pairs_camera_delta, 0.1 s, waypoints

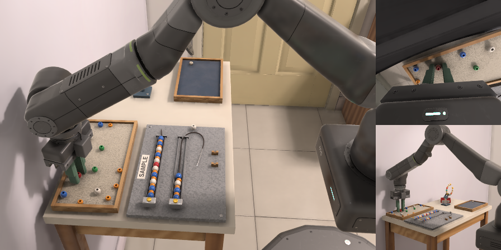R -246 109 824, 0 76 65, 31 -62 72, 20. Base. Camera 637, 0 -75 -66

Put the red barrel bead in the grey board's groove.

position x=+0 y=-1 z=+0 rotation rx=+0.4 ry=+0.6 rz=+0.3 grip=-10 | base forward=+0 left=+0 turn_left=+0.0
